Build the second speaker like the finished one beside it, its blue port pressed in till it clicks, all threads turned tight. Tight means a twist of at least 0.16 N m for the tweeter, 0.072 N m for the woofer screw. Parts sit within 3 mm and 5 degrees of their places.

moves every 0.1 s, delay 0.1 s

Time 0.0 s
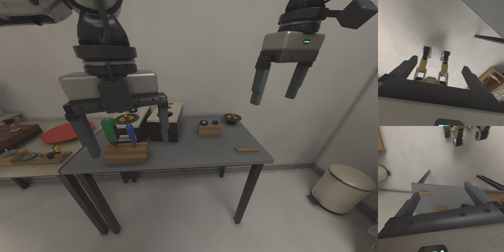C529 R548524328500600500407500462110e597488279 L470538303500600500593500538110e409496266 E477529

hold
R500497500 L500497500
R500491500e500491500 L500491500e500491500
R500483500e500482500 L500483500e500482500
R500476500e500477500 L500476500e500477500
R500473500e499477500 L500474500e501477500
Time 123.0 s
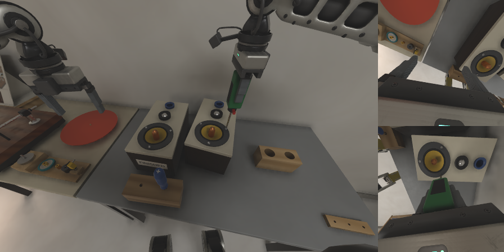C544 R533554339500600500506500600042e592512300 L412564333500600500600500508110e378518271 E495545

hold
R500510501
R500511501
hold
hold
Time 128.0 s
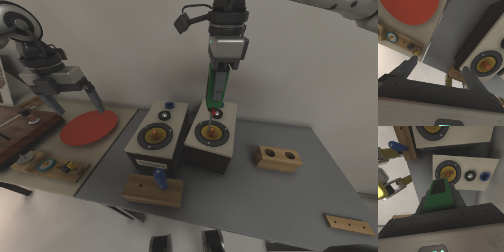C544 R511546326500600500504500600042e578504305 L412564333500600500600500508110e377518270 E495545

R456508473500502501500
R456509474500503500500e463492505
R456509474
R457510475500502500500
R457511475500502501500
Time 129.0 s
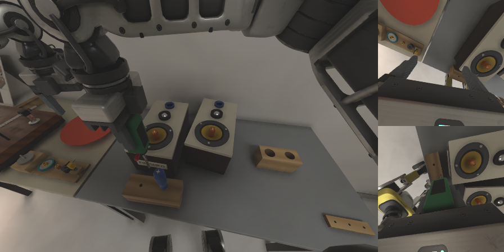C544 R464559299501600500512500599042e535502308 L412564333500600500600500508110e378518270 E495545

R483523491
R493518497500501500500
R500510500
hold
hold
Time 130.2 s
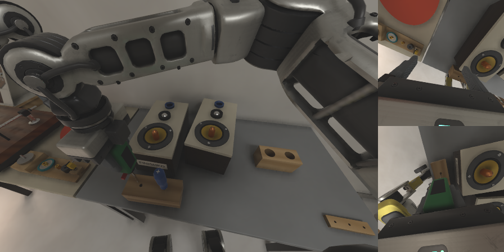C544 R456572295500600500515500599042e526507307 L412564333500600500600500508110e377518270 E495545

R499513499
R500513500
R500515500
R500520500
R500525500
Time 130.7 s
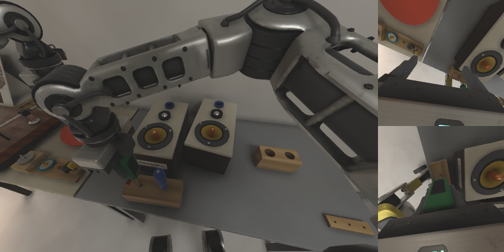C544 R456581294500600500515500599042e525512308 L412564333500600500600500508110e377518270 E495545

R500525500
R500521500
R500514500
R500508500
R500503500
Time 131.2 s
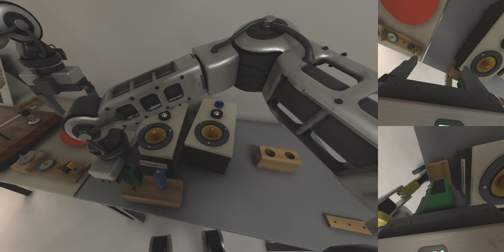C544 R456592294500600500515500599042e523518309 L412564333500600500600500508110e378518270 E495545

hold
hold
R500500500500500500518
hold
hold
hold
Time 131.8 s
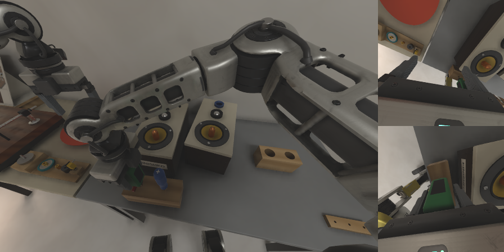C544 R456593294500600500515500599060e523518309 L412564333500600500600500508110e377518270 E495545

hold
hold
R500491500
R500480500
R500469500
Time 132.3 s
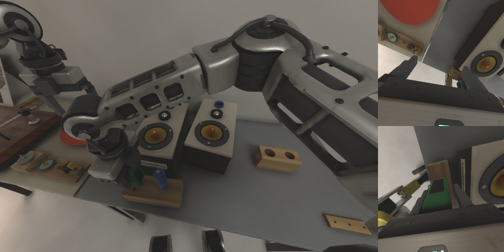C544 R456588294500600500515500599060e524516309 L412564333500600500600500508110e377518270 E495545

R500462500e505478496
R500458500
R500459500
R500467500
R500478500
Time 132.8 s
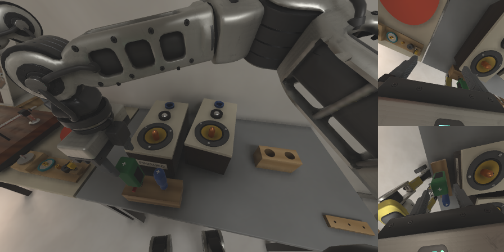C544 R456569294500600500515500599060e526507307 L412564333500600500600500508110e377518270 E495545

R500489500
hold
hold
hold
hold
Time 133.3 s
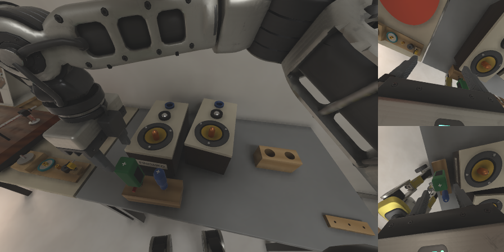C544 R456565294500600500515500599060e526504306 L412564333500600500600500508110e377518270 E495545

hold
hold
hold
hold
hold
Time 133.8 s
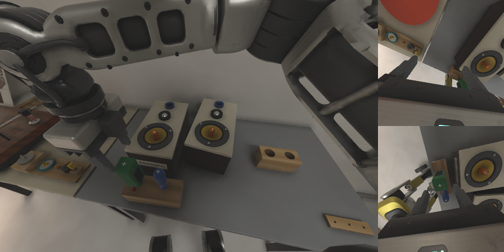C544 R456565294500600500515500599060e526505306 L412564333500600500600500508110e377518270 E495545

done
